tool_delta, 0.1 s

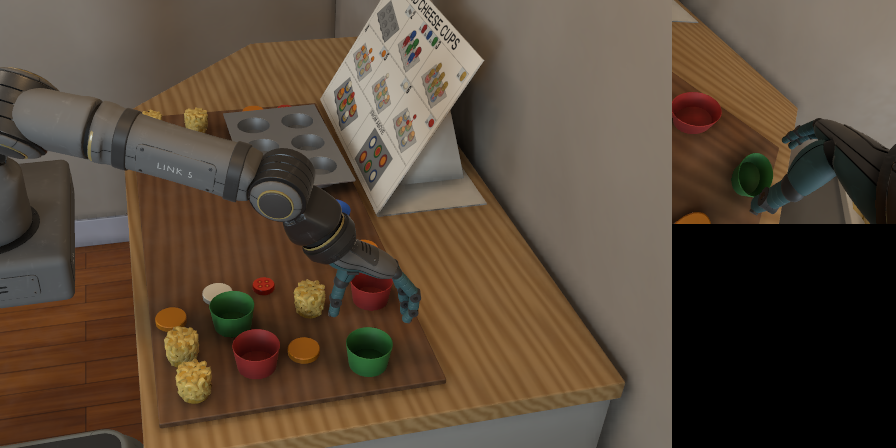R 62 689 803, 0 100 0, 100 0 1, 76, tips 13 -5 104, 18 83 106, 3 84 105. Base. Camera 788, 2 57 82, 100 -3 0

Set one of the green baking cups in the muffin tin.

R499501519500500500495t500502500i500499500m500498500 B500500500
